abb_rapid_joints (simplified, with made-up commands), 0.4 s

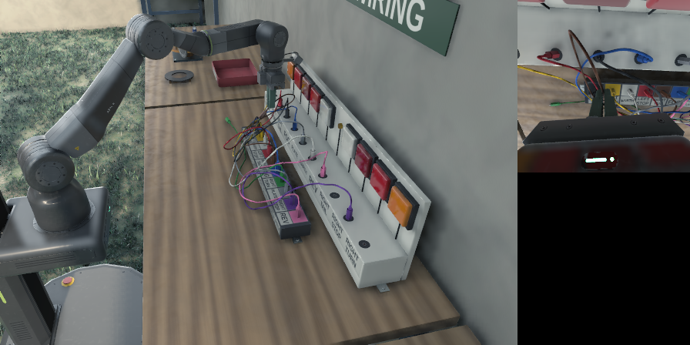R joints -23 57 32 0 91 15, 729 208 929, 0 0 -100, 12 -99 0, 3. Torso joints 343. Base. Camera 407 -982 1520, 19 79 -58, 97 -23 0
MoveAbsJ [-22.6,57.3,31.8,0.0,91.0,15.5], v10, fine, tool0;
g_MoveTo 2.8;
Set_torso [342.8];
Set_base [0.0,0.0,0.0];

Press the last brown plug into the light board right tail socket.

MoveAbsJ [-26.9,56.9,25.8,3.9,103.0,34.2], v300, fine, tool0;
g_MoveTo 0.5;
